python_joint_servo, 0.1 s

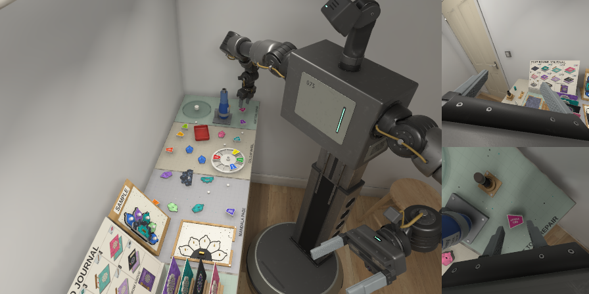R joints -14 78 -122 74 44 -11 1, -129 -709 64, 1 -17 -99, -99 -12 1, 47. L joints 10 80 7 137 -33 -31 -103, 533 392 589, 96 -22 -15, -27 -86 -44, 110. Torso joints 926. Base. Camera 881 507 1199, -41 -60 -69, -82 57 0
right.servo_j([-0.244, 1.355, -2.128, 1.297, 0.770, -0.184, 0.020])
right.gripper.move(0.047)
left.servo_j([0.182, 1.404, 0.128, 2.389, -0.579, -0.546, -1.805])
left.gripper.move(0.110)
torso.move(0.926)
base.move(0.000, 0.000, 0.000)

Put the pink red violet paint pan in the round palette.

right.servo_j([-0.254, 1.331, -2.115, 1.247, 0.762, -0.176, 0.085])
left.servo_j([0.179, 1.401, 0.131, 2.386, -0.579, -0.545, -1.809])
